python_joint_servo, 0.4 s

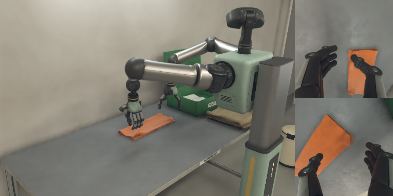R joints 101 13 -114 88 -69 12 -63, 547 -48 114, 0 0 -100, -67 -74 0, 112, tips 0 -66 145, 23 63 147, 0 64 147, -23 63 147. L joints 108 56 -119 108 -74 5 -44, 491 335 123, -1 0 -100, 100 -7 -1, 35, tips 0 27 144, 23 -25 147, 0 -26 147, -23 -25 147. Torso joints 746. Base. Camera -589 1351 814, 65 -68 -34, -72 -70 2
right.servo_j([1.771, 0.227, -1.988, 1.541, -1.201, 0.206, -1.095])
right.gripper.move(0.112)
right.move_thumb(0.000, -0.066, 0.145)
right.move_index(0.023, 0.063, 0.147)
right.move_middle(0.000, 0.064, 0.147)
right.move_ring(-0.023, 0.063, 0.147)
left.servo_j([1.886, 0.982, -2.084, 1.881, -1.287, 0.093, -0.774])
left.gripper.move(0.035)
left.move_thumb(0.000, 0.027, 0.144)
left.move_index(0.023, -0.025, 0.147)
left.move_middle(0.000, -0.026, 0.147)
left.move_ring(-0.023, -0.025, 0.147)
torso.move(0.746)
base.move(0.000, 0.000, 0.000)

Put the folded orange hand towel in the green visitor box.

right.servo_j([1.736, 0.170, -1.937, 1.460, -1.247, 0.192, -0.827])
right.gripper.move(0.105)
right.move_thumb(0.000, -0.060, 0.147)
right.move_index(0.023, 0.058, 0.148)
right.move_middle(0.000, 0.060, 0.148)
right.move_ring(-0.023, 0.058, 0.148)
left.move_middle(0.000, -0.025, 0.147)
